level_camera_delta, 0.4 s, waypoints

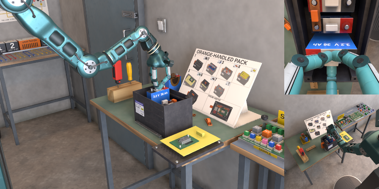R 45 445 1285, -1 100 1, -100 -1 -5, 5, tips 0 -6 150, 5 3 151, -18 11 152. Base. Camera 630, -2 35 94, 100 7 0

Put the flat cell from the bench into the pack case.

R499505500500500500529t500527480i466480465m538478470 B500500500
